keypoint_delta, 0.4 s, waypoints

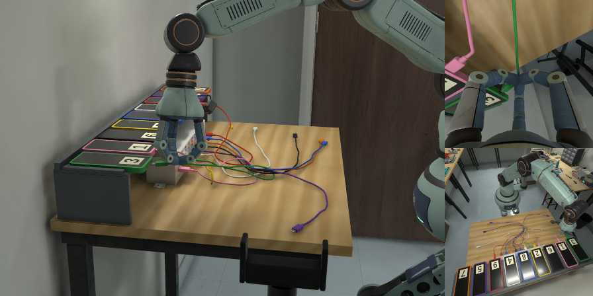R -86 364 1015, -5 97 -23, 34 -20 -92, 0, tips 0 -9 133, 6 3 133, -4 3 133. Base. Camera 474, 0 31 95, 100 -1 0

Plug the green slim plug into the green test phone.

R494500501495502512504497489t500516487i479488480m521487478
